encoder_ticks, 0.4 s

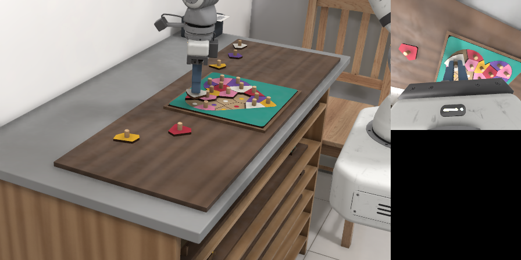R joints 13 35 110 0 35 -35, 550 -113 65, 0 0 -100, 36 -93 0, 9. Torso joints 442. Camera 41 1165 617, 33 -84 -44, -92 -39 4
2197,2442,3303,2052,2446,1654,9,442

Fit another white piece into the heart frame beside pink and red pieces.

2209,2472,3291,2048,2424,1646,7,442
